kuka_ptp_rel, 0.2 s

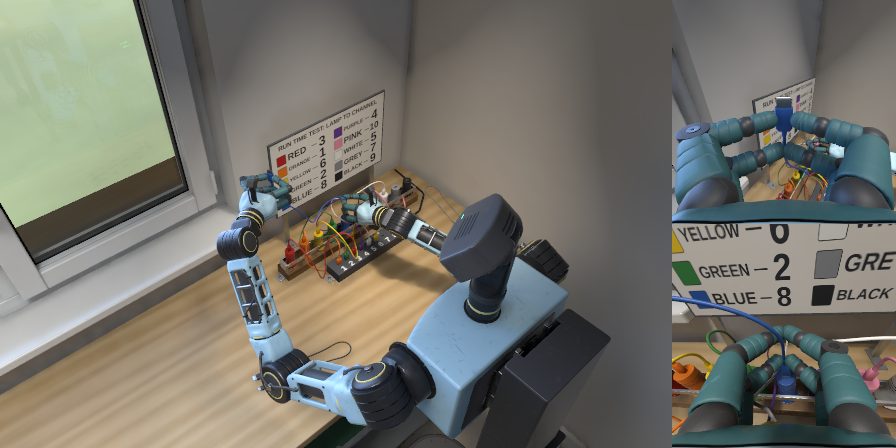R joints 23 25 -24 97 -1 -38 126, 682 -202 149, 96 9 -26, 8 -100 -6, 0, tips 19 -5 131, 19 5 131, -19 8 131, -19 -8 131. L joints 50 14 -8 95 72 -62 63, 626 77 434, 57 -82 0, -82 -57 0, 10, tips 19 13 108, 19 -13 108, -19 -6 109, -19 7 109. Torso joints 677. Base. Camera -267 610 1294, 55 -45 -70, -64 -77 -2

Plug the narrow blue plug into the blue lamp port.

R: PTP_REL {A1 0.08, A2 -0.24, A3 -0.03, A4 -0.65, A5 -0.16, A6 0.48, A7 -0.03}
L: GRIP(0.0)
